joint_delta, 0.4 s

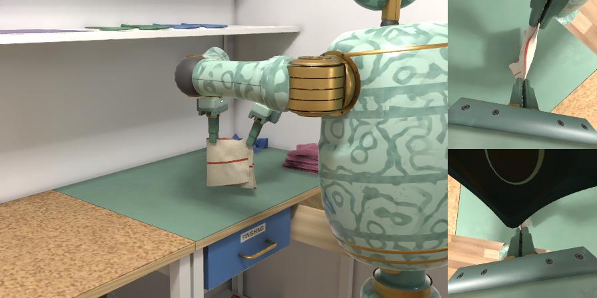R joints 76 16 -69 108 95 -119 92, 484 8 973, 33 18 -93, 49 -87 1, 3. L joints 97 12 -89 65 124 -110 -62, 580 63 972, 0 0 -100, -49 87 0, 4. Torso joints 306. Base. Camera -571 1012 1312, 74 -63 -24, -65 -76 0

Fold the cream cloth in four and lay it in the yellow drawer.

R479547546506537528304498 L519516474547515520657501 B500500500
